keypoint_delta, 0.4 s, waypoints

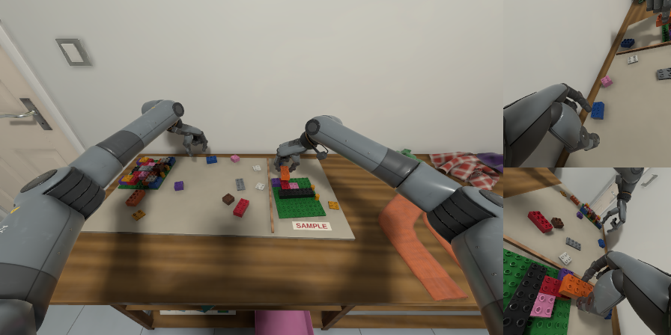R 130 424 547, 1 99 15, -96 -4 28, 15, tips 17 24 124, 25 67 125, 6 44 64, -13 41 58. L -234 404 645, 0 100 0, -63 0 -78, 26, tips 16 -17 124, 26 -76 124, 6 -44 75, -13 -40 66. Base. Head 3 38. Camera 505, 0 61 79, 100 0 0

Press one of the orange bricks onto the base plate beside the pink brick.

R570515488482499505509500491t501508498i499492498m500501500r500501499 L500500500503500504497500497t500500500i500500500m500500500r500500500 B500500500
